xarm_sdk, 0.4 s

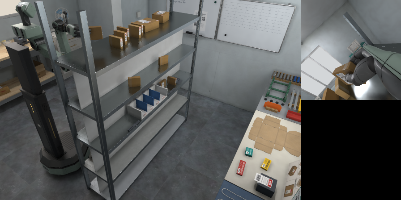R 141 -645 912, 71 -69 -17, -70 -72 -1, 26, tips 19 33 148, 30 78 150, 8 78 150, -13 51 68. Base. Camera -942 -1929 1440, 67 45 -58, 56 -83 1
arm.set_servo_cartesian([141.4, -644.8, 911.9, -176.2, -80.4, -48.0])
arm.set_gripper_position(191)
arm.move_thumb(19.3, 32.7, 148.1)
arm.move_index(30.3, 77.9, 149.5)
arm.move_middle(8.0, 77.5, 149.9)
arm.move_ring(-13.5, 50.6, 68.2)
base.move(0.0, 0.0, 0.0)

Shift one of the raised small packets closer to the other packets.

arm.set_servo_cartesian([168.7, -667.9, 921.5, -170.1, -80.1, -72.0])
arm.set_gripper_position(82)
arm.move_thumb(21.3, 49.3, 143.7)
arm.move_index(29.5, 70.6, 147.5)
arm.move_middle(7.6, 69.6, 147.3)
arm.move_ring(-13.5, 50.6, 68.1)
base.move(-0.1, 0.0, 0.0)
